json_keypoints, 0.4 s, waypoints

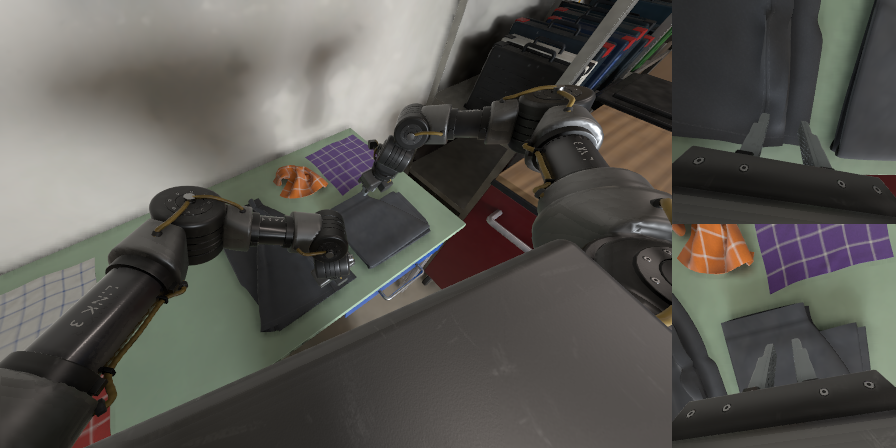R 570 -326 933, 34 7 -94, 21 -98 0, 23. L 376 -127 843, 24 -12 -96, 19 -97 17, 41. Base. Head -22 56. Camera 116 -27 1517, 52 -21 -83, -37 -93 0
{"right": {"points": [529.6, -334.5, 1045.4, 565.2, -304.9, 932.6, 574.4, -347.0, 932.7]}, "left": {"points": [347.5, -111.9, 958.2, 382.0, -156.1, 847.8, 370.3, -97.4, 837.4]}, "base": [0.0, 0.0, 0.000], "head": [-0.383, 0.976]}

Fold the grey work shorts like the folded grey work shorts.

{"right": {"points": [516.8, -323.8, 1046.2, 550.8, -292.7, 932.9, 560.9, -338.7, 933.1]}, "left": {"points": [360.3, -109.8, 995.3, 396.9, -155.2, 885.6, 384.0, -92.7, 874.5]}}
